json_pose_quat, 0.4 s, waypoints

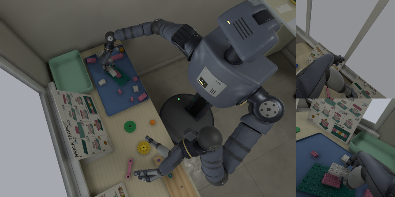R 350 -569 74, 0 34 -94, 100 0 0, 14, tips 15 27 124, 15 68 125, 7 45 63, -10 42 57, -22 41 51. L 551 50 542, 46 -75 -48, -84 -54 4, 96, tips 15 12 123, 21 -106 124, 4 -106 125, -13 -107 122, -28 -104 102. Base. Camera 558 85 1160, -23 -27 -93, -76 65 0
{"right": {"position": [0.350, -0.569, 0.074], "rotation": [0.121, -0.697, -0.696, -0.121], "gripper": 0.014, "thumb": [0.015, 0.027, 0.124], "index": [0.015, 0.068, 0.125], "middle": [0.007, 0.045, 0.063], "ring": [-0.010, 0.042, 0.057], "little": [-0.022, 0.041, 0.051]}, "left": {"position": [0.551, 0.050, 0.542], "rotation": [0.259, 0.759, -0.404, 0.440], "gripper": 0.096, "thumb": [0.015, 0.012, 0.123], "index": [0.021, -0.106, 0.124], "middle": [0.004, -0.106, 0.125], "ring": [-0.013, -0.107, 0.122], "little": [-0.028, -0.104, 0.102]}, "base": [0.000, 0.000, 0.000]}

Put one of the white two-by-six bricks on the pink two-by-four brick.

{"right": {"position": [0.325, -0.544, 0.062], "rotation": [0.132, -0.661, -0.729, -0.116], "gripper": 0.000, "thumb": [0.017, 0.042, 0.120], "index": [0.017, 0.053, 0.121], "middle": [0.007, 0.045, 0.064], "ring": [-0.011, 0.042, 0.057], "little": [-0.022, 0.042, 0.051]}, "left": {"position": [0.552, 0.050, 0.542]}}
